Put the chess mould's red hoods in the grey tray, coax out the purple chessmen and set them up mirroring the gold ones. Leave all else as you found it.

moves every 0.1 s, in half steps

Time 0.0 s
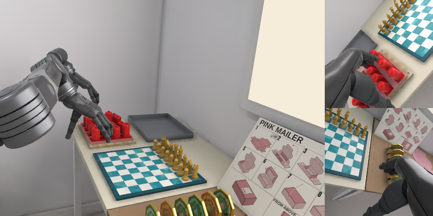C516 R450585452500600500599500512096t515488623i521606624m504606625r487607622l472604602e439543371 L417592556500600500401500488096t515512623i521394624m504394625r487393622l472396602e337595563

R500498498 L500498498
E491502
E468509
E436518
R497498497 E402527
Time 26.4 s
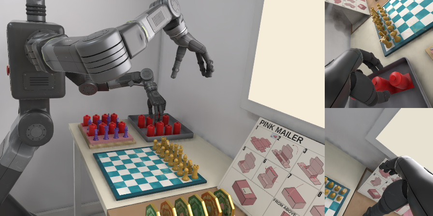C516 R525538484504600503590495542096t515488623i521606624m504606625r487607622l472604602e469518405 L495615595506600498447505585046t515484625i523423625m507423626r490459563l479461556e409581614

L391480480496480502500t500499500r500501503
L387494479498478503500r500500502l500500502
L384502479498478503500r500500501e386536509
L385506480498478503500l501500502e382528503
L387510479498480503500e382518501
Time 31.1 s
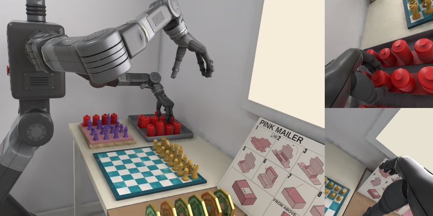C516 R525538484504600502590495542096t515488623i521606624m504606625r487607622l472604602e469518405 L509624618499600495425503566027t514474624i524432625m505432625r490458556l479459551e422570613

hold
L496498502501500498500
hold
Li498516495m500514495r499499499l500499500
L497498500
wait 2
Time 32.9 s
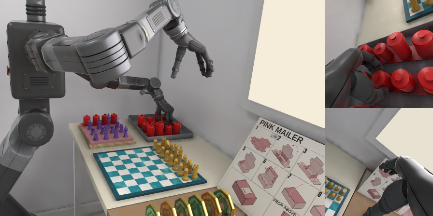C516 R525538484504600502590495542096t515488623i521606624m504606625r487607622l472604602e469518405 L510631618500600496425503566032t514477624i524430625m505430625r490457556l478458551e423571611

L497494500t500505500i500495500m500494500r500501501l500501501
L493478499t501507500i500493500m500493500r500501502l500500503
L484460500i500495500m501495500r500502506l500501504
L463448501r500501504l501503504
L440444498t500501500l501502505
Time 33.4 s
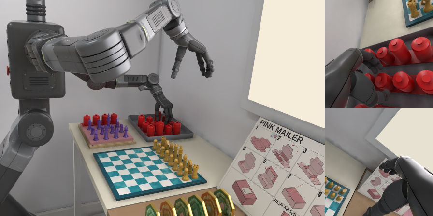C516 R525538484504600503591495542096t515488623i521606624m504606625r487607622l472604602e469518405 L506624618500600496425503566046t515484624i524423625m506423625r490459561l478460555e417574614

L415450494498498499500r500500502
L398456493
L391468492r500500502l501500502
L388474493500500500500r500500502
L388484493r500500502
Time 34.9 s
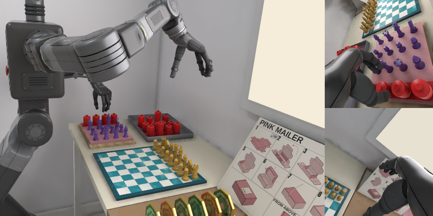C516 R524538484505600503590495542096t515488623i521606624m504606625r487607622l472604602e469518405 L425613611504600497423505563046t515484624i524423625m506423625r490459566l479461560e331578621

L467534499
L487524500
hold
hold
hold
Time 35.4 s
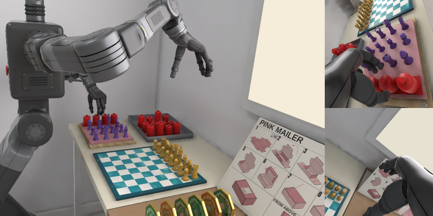C516 R524538484505600502590495542096t515488623i521606624m504606625r487607622l472604602e469518405 L421618611504600497423505563046t515484624i524423625m506423625r490459566l479461560e327578617

hold
hold
L503498502
hold
L504500501
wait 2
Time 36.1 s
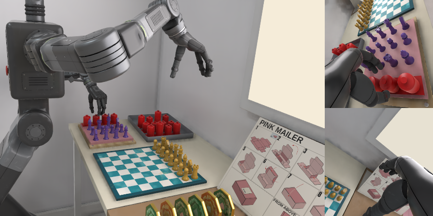C516 R524538484505600502590495542096t515488623i521606624m504606625r487607622l472604602e469518405 L421618611504600497423505563046t515484624i524423625m506423625r490459566l479461560e327578618

hold
L500524500
L500546500t500497500i500503500m500503500
L500542500t500495500i500505500m500505500
L500522503t500495500i500505500m500505500
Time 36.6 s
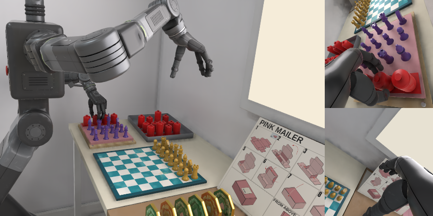C516 R524538484505600502590495542096t515488623i521606624m504606625r487607622l472604602e469518405 L421625611504600497423505564039t515481624i524427625m506427625r490459566l479461560e328580616

L500510503t500496500i500505500m500505500
L502502501t500496500i500505500m500505500
Lt500496500i500505500m500505500
Lt500496500i500505500m500501500
Lt500495499i499502499m500503499
Lt501483496i499507498m500508497r500500498l500500498
Lt503472491i498513496m499514495r500500497
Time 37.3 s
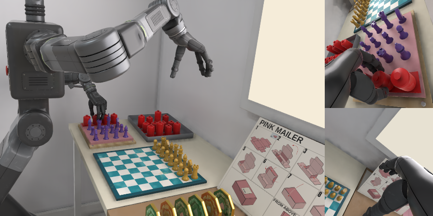C516 R524538484505600502590495542096t515488623i521606624m504606625r487607622l472604602e469518405 L421626611504600497423505563030t515477624i524432625m506432625r490459565l479461559e328580615

L500498500t503470490i498515496m499515494r500500497l501500497
L500492500502500497500t503470490i498516496m499516494r500500497
L500484500503500492500i498516495r500500497l501499497
L500470500
L500462500t503470489m500514494r500499497l500500498
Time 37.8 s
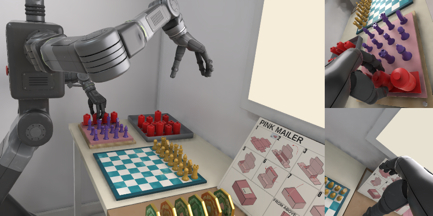C516 R524538484505600502590495542096t515488623i521606624m504606625r487607622l472604602e469518405 L421623611507600498423507563027t515476624i524433625m505434625r490459560l479460555e326579615

L502448501t503469489l500500498
L508436503500500500500
L526432516r500499498l500499498
L547436527
L569458539500502500500e574496551
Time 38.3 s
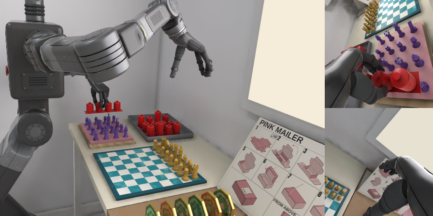C516 R524538484505600502590495542096t515488623i521606624m504606625r487607622l472604602e469518405 L426608614507600499423507564027t515475624i524433625m505434625r490458557l478459552e331575623

L585480547r499499499l500499499e589506543
L591500552e595512532
L591512552500502500500e596516520
L588522550
L589526548
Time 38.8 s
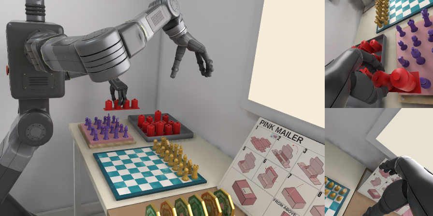C516 R524538484505600502590495542096t515488623i521606624m504606625r487607622l472604602e469518405 L449608627506600498424506565027t515475624i524433625m505434625r489457556l478458551e356578631

L589528548501502498500
L589530548
L587532549
L585534547502502497500
L576532543
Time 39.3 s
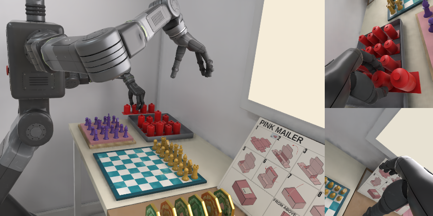C516 R524538484505600502590495542096t515488623i521606624m504606625r487607622l472604602e469518405 L472617640507600498425506566027t515475624i524433625m505434625r489457556l478458551e383578630

L565532537
L548528526501500498500
L532524518
L514514508
hold
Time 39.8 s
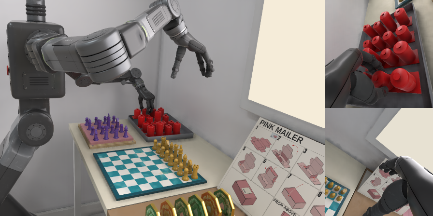C516 R525538484504600502590495542096t515488623i521606624m504606625r487607622l472604602e469518405 L484624647507600498426506567027t515475624i524433625m505434625r489457556l478458551e399574628

hold
L497498500
hold
hold
hold
hold
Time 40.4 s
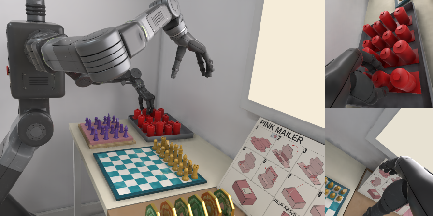C516 R525538484504600502591495542096t515488623i521606624m504606625r487607622l472604602e469518405 L484624647507600499426506567027t515475624i524433625m505434625r489457556l478458551e399575628

hold
L500518500
L503538500t502477493i498512497m500510496
L501536498t501492498i499504499m500504499
L500518500t500501500i500499500m500499500
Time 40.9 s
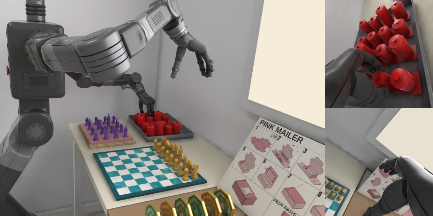C516 R525538484504600502591495542096t515488623i521606624m504606625r487607622l472604602e469518405 L485630647507600499426506567029t515477624i524432625m505433626r489457556l478458551e401575626

Lt500501500i500499500m500499500
Lt500501500i500498500m500498500
Lt500501500i500498500m500498500
L498496499t500505500i500495500m500494500r500501501l500501501
L497478498500498500500t500507500i500493500m500492500r500501504l500502504
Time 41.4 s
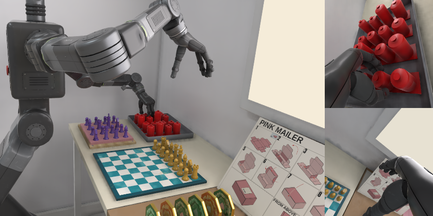C516 R524538484504600502590495542096t515488623i521606624m504606625r487607622l472604602e469518405 L485630646507600499426506567038t515481624i524427626m505427626r490458557l478459552e401575626

L494458495500494500500t500505500m501494500l500501504
L490442490499484502500r500501507l501500502
L486438479497474500500t500495500i499504500m501504500r500501507l501501505
L483444473497466500500t501493500i499505500m500506500
L481454472499462502500i500505500m500506500
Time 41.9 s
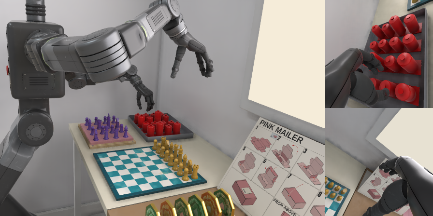C516 R524538484504600502590495542096t515488623i521606624m504606625r487607622l472604602e469518405 L482616642507600499413506550036t515479624i523428626m506428626r490460566l478461559e390578628

L481462472499460502500t500495500i500505500m500506500
L482466471496460502500t500496500i500505500
L482470471496462502500t500496500i500504500
L482472471499462502500t500497499m500503499r500500499
L484476475499466502500t501489498i499506499m500506498r500500497l501500498
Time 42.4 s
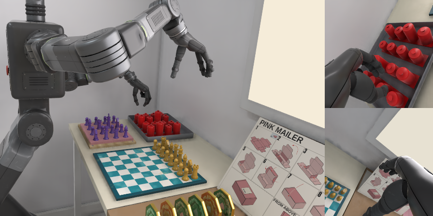C516 R524538484504600502590495542096t515488623i521606624m504606625r487607622l472604602e469518405 L477608634505600500401505516024t515473624i524434625m506434625r490459566l478461560e379582628

L487480482497474500500t500499500i500501500m499500500r501500500l501500500
L492488491497486500500i500499500m500498501r500500501
Lm500497501l500500501
hold
hold
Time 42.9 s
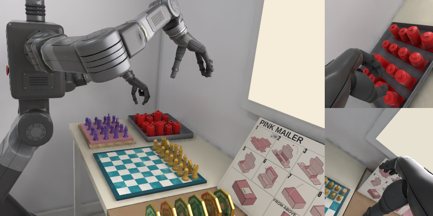C516 R524538484504600502590495542096t515488623i521606624m504606625r487607622l472604602e469518405 L476606633505600500400505507024t515472624i523434625m506433625r490459566l479461560e377583627

B497498500
B489491500
B479481500
B468472500
L496490486503500500500 B460465500
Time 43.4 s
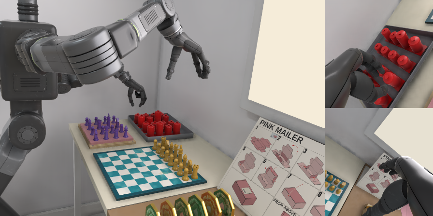C516 R519538473504600502591495542096t515488623i521606624m504606625r487607622l472604602e464518395 L471607621505600499400505507024t515473624i523434625m506433625r490459566l479461560e372583618

B456461500
R498498499500500500500 B455460500
B458464500
B463468500
L501504508 B472475500
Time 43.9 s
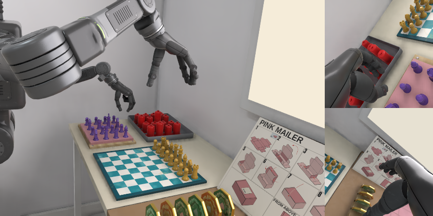C516 R506538444504600503591495542096t515488623i521606624m504606625r487607622l472604602e453518368 L459606593505600500400505508024t515473624i523434625m506433625r490459566l479461560e360583590

B483485500
hold
hold
hold
hold
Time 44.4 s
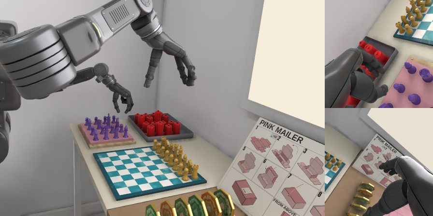C516 R506538443504600502591495542096t515488623i521606624m504606625r487607622l472604602e451518363 L458607591505600499400505507024t515473624i523434625m506433625r490459566l479461560e358583585

hold
hold
hold
hold
hold
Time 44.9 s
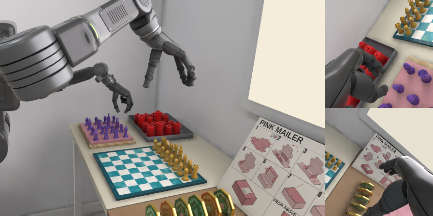C516 R505538442504600502591495542096t515488623i521606624m504606625r487607622l472604602e450518363 L457606590505600500400505508024t515473624i523434625m506433625r490459566l479461560e358583585

hold
L496526502
L495554503
L493570502
L495562503
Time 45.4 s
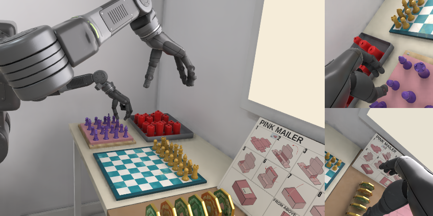C516 R505538442504600502591495542096t515488623i521606624m504606625r487607622l472604602e450518363 L457618591505600500400505508024t515473624i523434625m506433625r490459566l479461560e356585583

L496540502
hold
L499500502
hold
L497502500
L500524500
